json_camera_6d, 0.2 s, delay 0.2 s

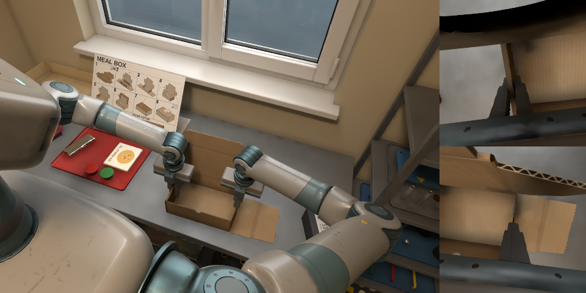R 61 196 1044, -8 60 80, 94 30 -13, 0. L -166 170 1110, -9 66 74, 95 28 -13, 10. Base. Camera 968, 5 -68 -73
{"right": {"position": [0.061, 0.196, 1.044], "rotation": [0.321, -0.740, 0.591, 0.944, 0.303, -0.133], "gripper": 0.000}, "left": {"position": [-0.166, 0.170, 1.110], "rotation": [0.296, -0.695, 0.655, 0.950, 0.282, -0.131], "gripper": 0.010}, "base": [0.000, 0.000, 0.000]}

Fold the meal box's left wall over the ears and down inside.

{"right": {"position": [0.030, 0.178, 1.004], "rotation": [0.309, -0.823, 0.477, 0.951, 0.279, -0.135], "gripper": 0.000}, "left": {"position": [-0.167, 0.171, 1.114], "rotation": [0.295, -0.695, 0.656, 0.946, 0.308, -0.099], "gripper": 0.006}, "base": [0.000, 0.000, 0.000]}
